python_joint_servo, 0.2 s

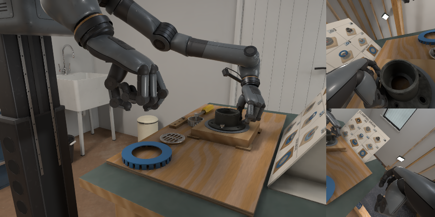R joints 80 86 -98 123 -131 41 -112, 482 -203 204, 1 0 -100, 99 16 1, 9, tips 17 29 107, 25 64 109, 6 44 75, -13 40 67. L joints 40 31 -22 47 81 -71 -57, 624 256 57, -21 -14 -97, -56 83 0, 16, tips 17 -24 108, 26 -69 109, 6 -44 75, -13 -40 67. Torso joints 858. Base. Camera 690 -535 319, -41 87 -27, 91 42 0
right.servo_j([1.394, 1.504, -1.718, 2.146, -2.290, 0.714, -1.962])
right.gripper.move(0.009)
right.move_thumb(0.017, 0.029, 0.107)
right.move_index(0.025, 0.064, 0.109)
right.move_middle(0.006, 0.044, 0.075)
right.move_ring(-0.013, 0.040, 0.067)
left.servo_j([0.704, 0.536, -0.392, 0.813, 1.418, -1.239, -0.999])
left.gripper.move(0.016)
left.move_thumb(0.017, -0.024, 0.108)
left.move_index(0.026, -0.069, 0.109)
left.move_middle(0.006, -0.044, 0.075)
left.move_ring(-0.013, -0.040, 0.067)
torso.move(0.858)
base.move(0.000, 0.000, 0.000)

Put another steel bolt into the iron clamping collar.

right.move_index(0.026, 0.064, 0.109)
left.servo_j([0.705, 0.534, -0.393, 0.808, 1.418, -1.238, -1.001])
left.move_thumb(0.017, -0.023, 0.108)
left.move_middle(0.006, -0.044, 0.074)
